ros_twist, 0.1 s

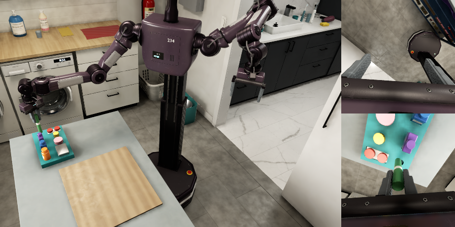R 517 -589 146, 0 1 -100, 97 -24 -1, 19. L 308 450 452, 0 0 -100, 0 -100 0, 110. Base. Camera 1372 433 1085, -77 -23 -60, -33 94 5

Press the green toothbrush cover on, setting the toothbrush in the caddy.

right_twist: {linear: {x: 0.006, y: -0.067, z: -0.048}, angular: {x: 0.00, y: 0.00, z: 0.00}}
right_gripper: {position: 0.000}
left_twist: {linear: {x: 0.000, y: 0.000, z: 0.000}, angular: {x: 0.00, y: 0.00, z: 0.00}}
left_gripper: {position: 0.110}
cmd_vel: {linear: {x: 0.000, y: 0.000}, angular: {z: 0.00}}
